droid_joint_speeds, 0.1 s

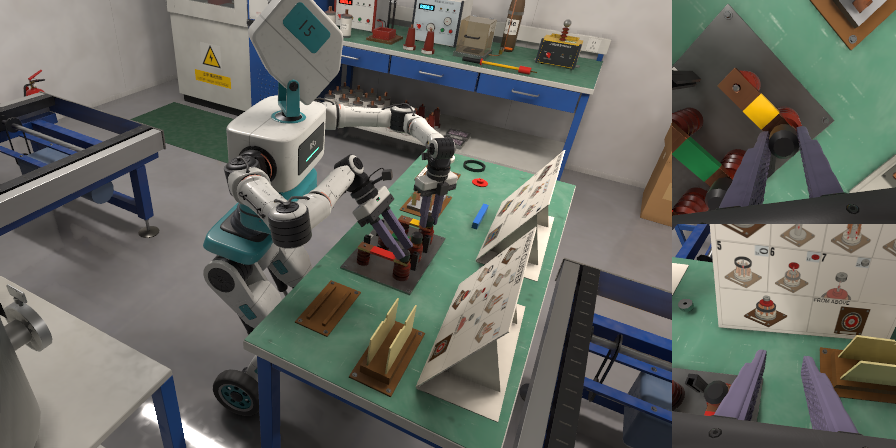R joints 101 46 -92 134 -124 94 96, 486 -183 153, 69 -12 -72, -17 -98 -1, 43. L joints 90 26 -85 84 -91 95 -166, 513 114 68, 0 0 -100, 69 72 0, 32. Torso joints 273. Base. Camera 627 -1262 938, -25 79 -56, 94 33 6

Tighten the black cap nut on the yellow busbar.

[0.00, 0.00, 0.00, 0.00, 0.00, 0.00, 0.00, 0.66, 0.00, 0.02, 0.00, 0.02, 0.01, 0.01, -0.03, 0.67, 0.000, 0.000, 0.000, 0.00]
